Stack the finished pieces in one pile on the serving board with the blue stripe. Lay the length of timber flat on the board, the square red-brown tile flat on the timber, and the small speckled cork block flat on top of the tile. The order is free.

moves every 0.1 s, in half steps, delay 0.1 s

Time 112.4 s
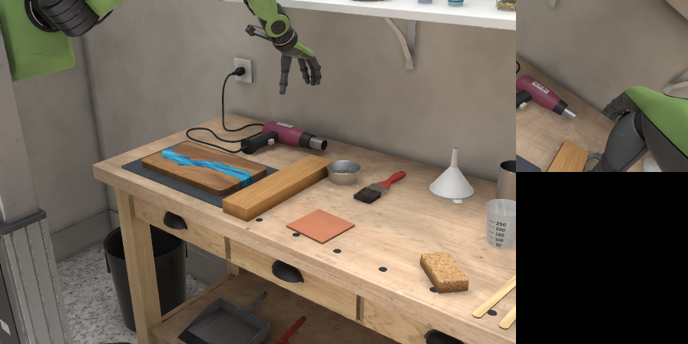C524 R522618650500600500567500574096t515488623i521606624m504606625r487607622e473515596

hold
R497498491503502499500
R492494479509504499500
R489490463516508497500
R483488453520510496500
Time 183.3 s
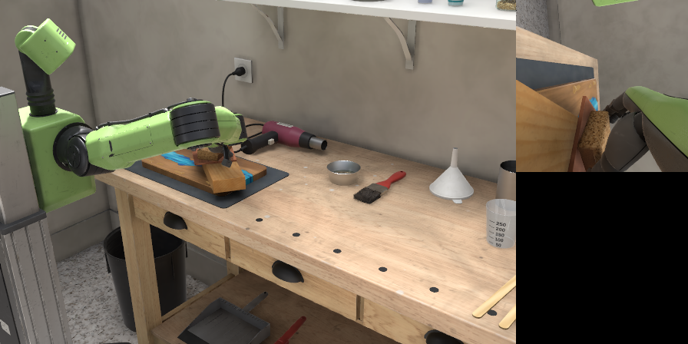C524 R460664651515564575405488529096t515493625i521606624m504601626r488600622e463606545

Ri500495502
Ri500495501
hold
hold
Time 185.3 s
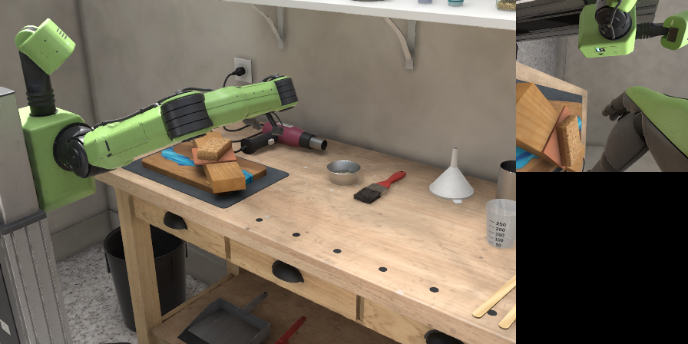C524 R481637627492564577401488499096t515488623i521605625m504607626r488607622e460601543

R508498488
hold
hold
hold
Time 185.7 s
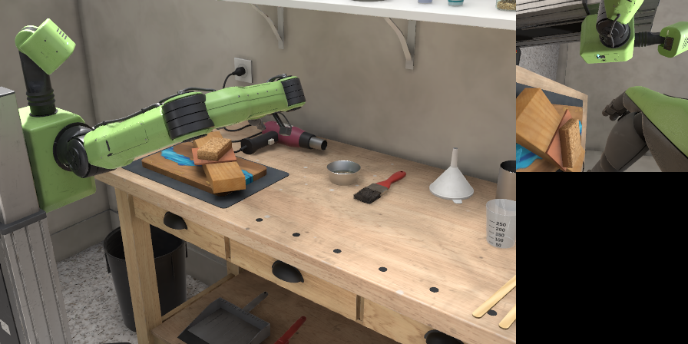C524 R483636624490564576401488496096t515488623i521605625m504607626r488607622e460601544

hold
hold
hold
hold
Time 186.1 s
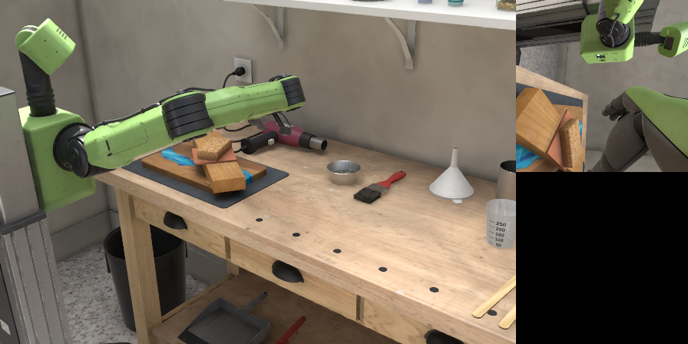C524 R483636624490564576401488497096t515488623i521605625m504607626r488607622e460601544

hold
hold
hold
hold
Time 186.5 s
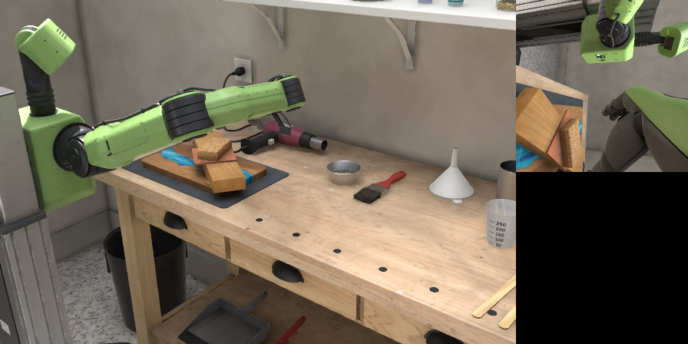C524 R483636624490564576401488497096t515488623i521605625m504607626r488607622e460601544

done
